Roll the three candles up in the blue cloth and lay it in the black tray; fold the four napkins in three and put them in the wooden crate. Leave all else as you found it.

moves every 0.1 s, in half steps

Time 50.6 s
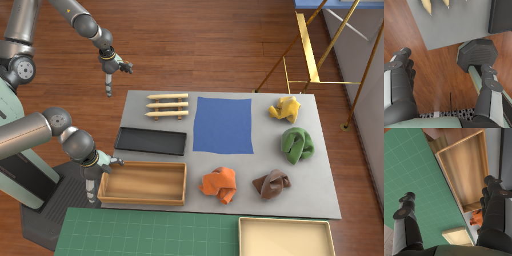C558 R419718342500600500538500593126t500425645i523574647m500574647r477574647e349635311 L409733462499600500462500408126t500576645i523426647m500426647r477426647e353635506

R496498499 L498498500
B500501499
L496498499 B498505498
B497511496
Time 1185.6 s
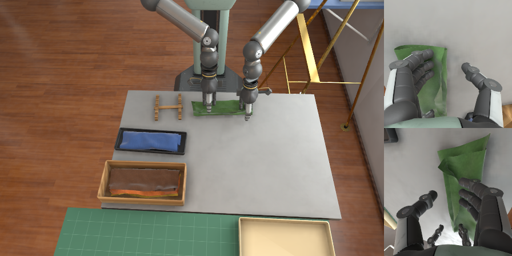C558 R511762447500593463506537593041t500470645i523528647m500528646r477529646e455667514 L552768443499599483493483402053t500536645i523465647m500465646r477465647e598671508

R517510509
R512512505 L500500502i500500499m500500501
R508510501
R506508500
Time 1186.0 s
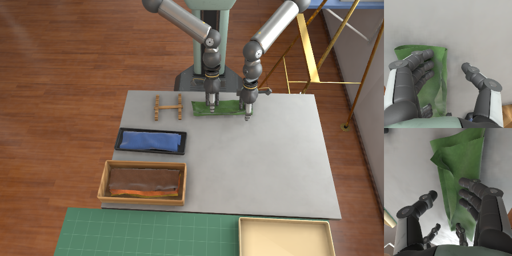C558 R514764448501593462506537593041t500470645i523528647m500528646r477529646e457669514 L552768443499599483493483402053t500536645i523466646m500465647r477465647e598671508

R504506496 L498502502
R501502490 Lm500500499
R499500488 L500500502
R499498488
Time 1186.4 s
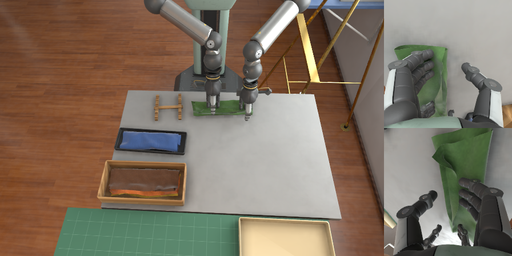C558 R515765446501593462506537593041t500470645i523528647m500528646r477529646e458671514 L552768443499599483493483402052t500536645i523465646m500466646r477466646e598671508

R499498486
R499498486 Lr500499501
R499498486
R499498486 L498502502
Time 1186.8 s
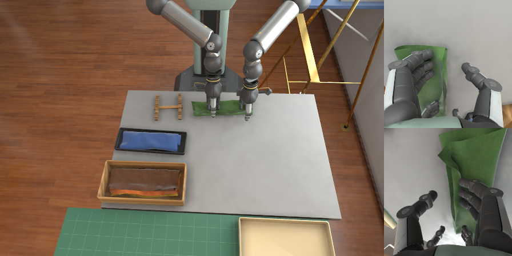C558 R515765442501593462506537593041t500470645i523528647m500528646r477529646e460671514 L552768443499599483493483402053t500536645i523465646m500466646r477466647e599671508

R499498488
R497498486 L500500502
R497498486
R499498486
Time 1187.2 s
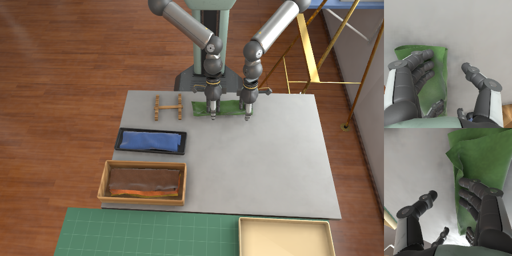C558 R515765439501593463506537593041t500470645i523528647m500528646r477529646e462672513 L552768443499599483493483402053t500536645i523465646m500466646r477466647e599671508

R499496488 Lr500498500
R497496488
R497496488
R499498490
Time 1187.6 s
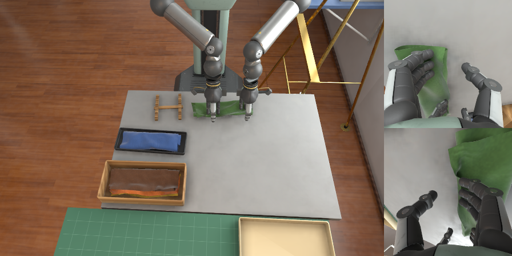C558 R514765436501593463506537593041t500470645i523528647m500528646r477529646e464673513 L552768443499599483493483402053t500536645i523465646m500466646r477466647e599671508

R499498492
R498498496
R498496498
hold
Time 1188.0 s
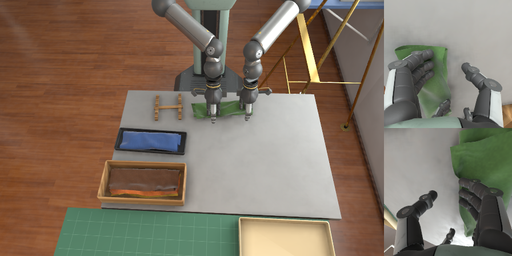C558 R514765434501593463506537593041t500470645i523528647m500528646r477529646e466674513 L552768443499599483494483402053t500536645i523465646m500466646r477466647e599671508

R498498502
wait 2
R498498500
R498496498
R498496496
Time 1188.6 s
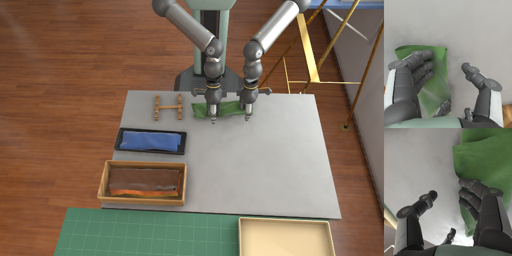C558 R514764434501593462506537593041t500470645i523528647m500528646r477529646e466674513 L552768443499599483494483402053t500536645i523465646m500466646r477466647e599671508

R496494494i500501500
R494492494
R494490496502500500500t500498500i500502500m500502500r500502500
R490484499506500502500
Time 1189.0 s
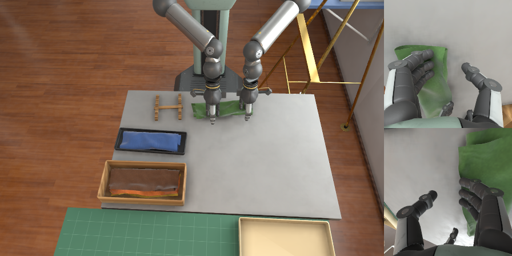C558 R513763432501593464506536593042t500469645i523529647m500529646r477529646e467674514 L552768443499599483494483402053t500536645i523465646m500466646r477466647e599671508

R486482503508502501500
R481484510510502501500t500498500i500502500m500502500r500502500
R475490514512500501500t500498500
R471498516510500501500t500497500i500503500m500503500r500502500
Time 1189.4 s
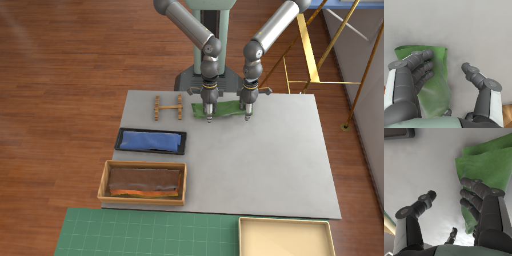C558 R509760434499596471506529596046t500467645i523531647m500531646r477531646e467672514 L552768443499599483494483402053t500536645i523465646m500466646r477466647e599671508

R470502521510500501500t500498500i500501500m500502500
R472504520510500501500t500497500i500503500m500503500r500503500 L498502502
R474504520510502501500
R479508516508502499500 L498500502i500500501
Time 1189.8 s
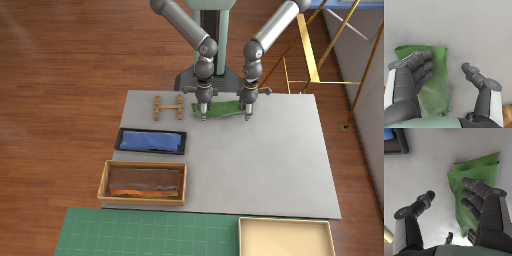C558 R503762438499598478507522597051t500465645i523534646m500534646r477534646e464672514 L552768443499599483494483402053t500536645i523466646m500466646r477466646e599671508

R487512511506500500500 Lm500500501
R495512508506500500500 Lr500498501
R497510508
R498508506502500500500
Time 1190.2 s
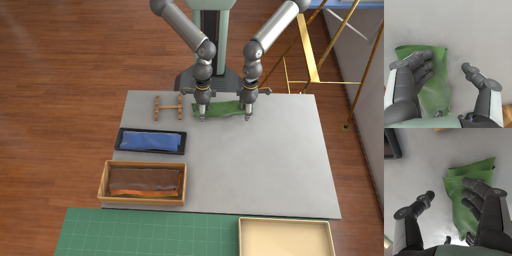C558 R502764439499598481507519598052t500465645i523534646m500534646r477534646e463673513 L552768443499599483493483402052t500536645i523466647m500466647r477465647e598671508

R498506504
R498502504
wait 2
Lr500498500
hold
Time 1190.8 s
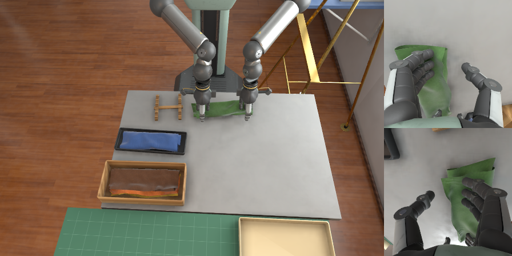C558 R502765440499598482507518598052t500465645i523534646m500534646r477534646e463674513 L552768443499599483493483402052t500536645i523466647m500466647r477465647e598671508

R498500502 Lm500500499
R498502502
hold
R498502502
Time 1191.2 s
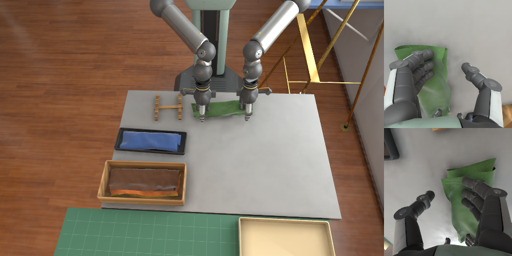C558 R502766439499598482507518598052t500465645i523534646m500534646r477534646e463674513 L552768443499599483493483402052t500536645i523466647m500466646r477465647e598671508

R498504502 Li500499500m500500501
hold
R498502504 L500502502
R498502504 Li500500499
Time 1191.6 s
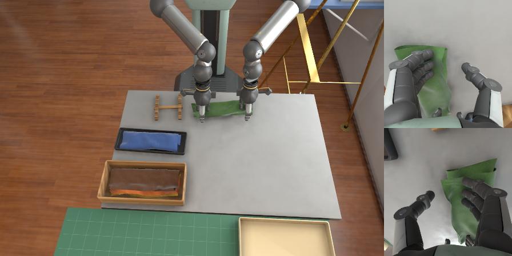C558 R502767440499598482507518598052t500465645i523534646m500534646r477534646e463675513 L552768443499599483493483402052t500536645i523465647m500466647r477465647e598671508

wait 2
Lm500499500
Li500500501
hold
R500500502
R500502502
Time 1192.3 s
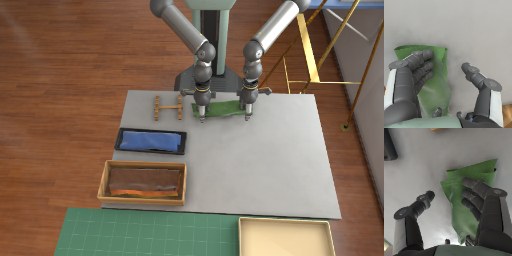C558 R502767439499598482507518598052t500465645i523534646m500534646r477534646e464675513 L552768443499599483493483402052t500536645i523466647m500466647r477465647e599671508

R498504502
hold
R498502502
hold
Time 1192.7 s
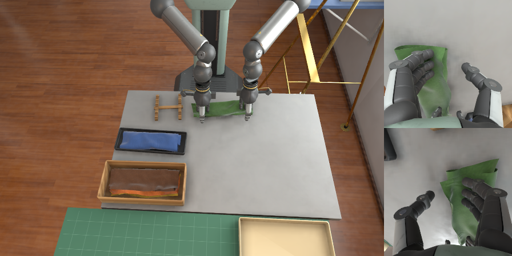C558 R502767439499598482507518598052t500465645i523534646m500534646r477534646e464676513 L552768443499599483494483402052t500536645i523466647m500466647r477465647e599671508

hold
R498502504 Lm500499500
L498502502
R498504506 L498502504
R499502510 L499502508
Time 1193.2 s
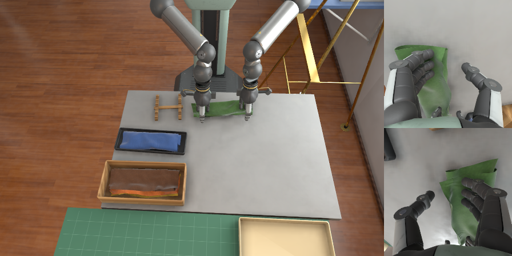C558 R502768440499598482507518598051t500465645i523533646m500533646r477534646e464675513 L552768443499599483494483402052t500536645i523466647m500466646r477466646e599671508

R499502514i500502501 L499502512i500499500
R499502518m500502501r500501501 L499502514
R500502522 L499502518m500498500
R498502524i500503501 L500502520
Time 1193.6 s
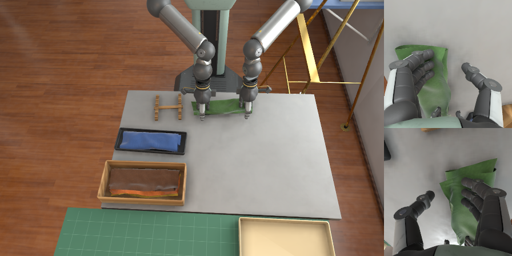C558 R502767443499598482507518598051t500465645i523533646m500533647r477533647e460674513 L552768446499599483494483402052t500536645i523466646m500466646r477466646e600671508

R498502526i500503501r500502500 L500502522r500498501
R498502528 L500502522i500498500
R500502530i500504501m500502500 L500502524
R499502532 L500502526
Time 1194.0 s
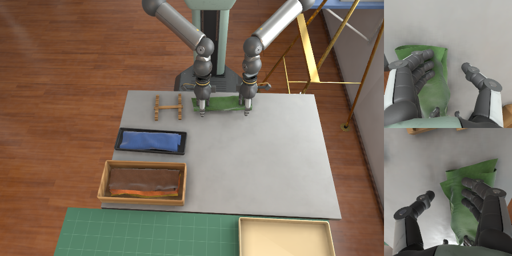C558 R503767449499598482507518598052t500465645i523533647m500534647r477534647e456673513 L552768450499599483493483402053t500536645i523466646m500465646r477467647e603670509

R499502532m500502500 L500502528r500496501
R501502532m500502500 L500502528
R501502532i500504500 L500502528
R501502532 L500502526
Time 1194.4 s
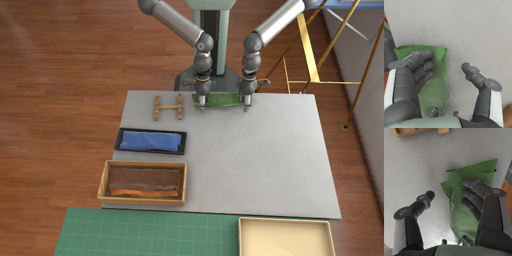C558 R503767455499598482507518598053t500465645i523534647m500535647r477535647e452671514 L552768455499599483493483402053t500536645i523465646m500465646r477467647e607670510

R498502530 L500502526m500499501
R498502528 L500502524i500499501r500495501
R498502526m500501500 L500502522
R498502524 L500502520
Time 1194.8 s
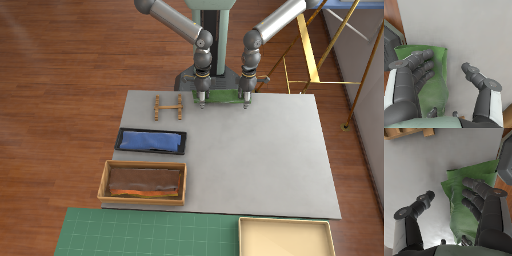C558 R503767460499598482507518598053t500465645i523535646m500535647r477535647e448671514 L552768460499599483493483402053t500536645i523465647m500465647r477466647e609670512

R500502522 L499502518r500496500
R499502518 L499504516r500496500
R499502516 L499502514
R499502512500500500500i500503501 L499502510
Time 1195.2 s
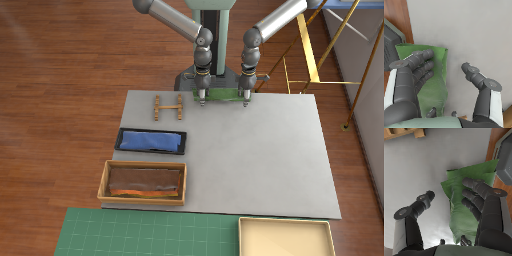C558 R503767464499598482507518598053t500465645i523535646m500535646r477534646e446670515 L552768462499599483493483402053t500536645i523466647m500466647r477464647e610669512

R499502508 L498502506
Li500498500
L500502504m500498500r500498500
Rm500500501
Rr500501501
hold
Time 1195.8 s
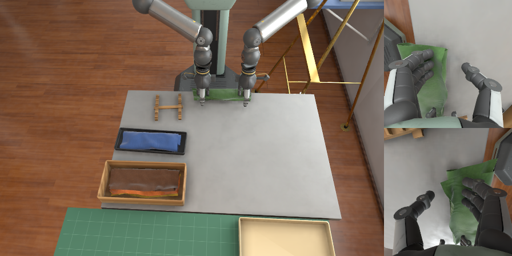C558 R503767464499598482507518598052t500465645i523534647m500534647r477535647e446670515 L552768463499599483493483402053t500536645i523465647m500465647r477464646e611669512

Lm500499500r500499501
R498502502m500501500r500501500
Lr500500501
Li500499500
R498502504 L498502504
R498500506
R499500508m500501499 Lr500499500
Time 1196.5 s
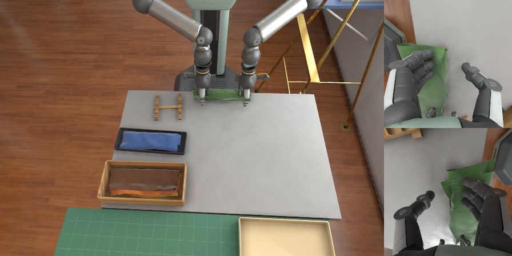C558 R503767465499598482507518598052t500465645i523535647m500535647r477534647e446670515 L552768463499599483493483402053t500536645i523465647m500465647r477465647e611669512

R498502506i500502500
R498502506
R498502504500500500500m500500501 L498500504
Rm500499501
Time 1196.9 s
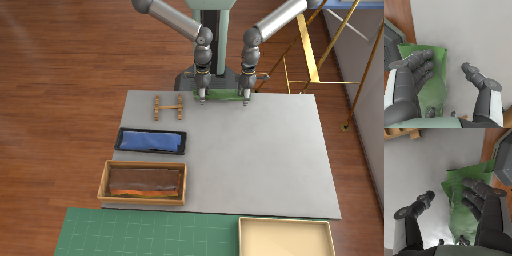C558 R503767465499598482506518598053t500465645i523535647m500535647r477534647e446670515 L552768463499599483493483402053t500536645i523465647m500465647r477465647e611669512

hold
Lr500499500
hold
R498498502 L500498502
R498496502r500502500 L500496502
R500492502498500500500 L498492502498500500500
R500488502r500500499 L498486504m500500499
R498484504498500500500i500499500r500499500 L500482504498500500500i500501500m500501500r500501500
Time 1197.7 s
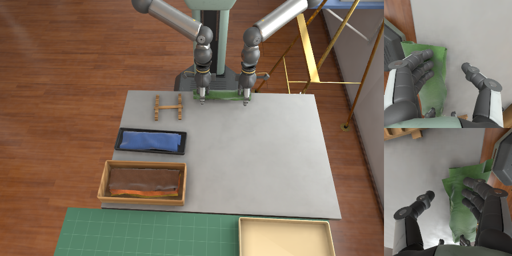C558 R503767465499598482506518598052t500465645i523536647m500534647r477536647e446669515 L552767463499598482493482402053t500536645i523465647m500465647r477465647e611669513

R498482504498500500500i500498500 L500480504498500500500
R498482506494500498500 L496480506494500502500
R499480510490498497500 L495480510490500505500
R499480518486498495500 L496482520486500505500
